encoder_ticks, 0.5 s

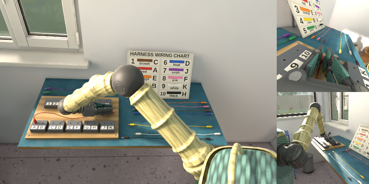R joints 126 -3 6 86 -46 -101 -28, 716 -318 52, -57 -75 -33, -80 60 1, 11. Torso joints 464. Base. Camera 204 245 931, 37 -62 -69, -81 -58 10
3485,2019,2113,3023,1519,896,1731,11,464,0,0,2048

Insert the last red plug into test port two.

3546,2069,2178,2991,1523,954,1615,0,464,0,0,2048
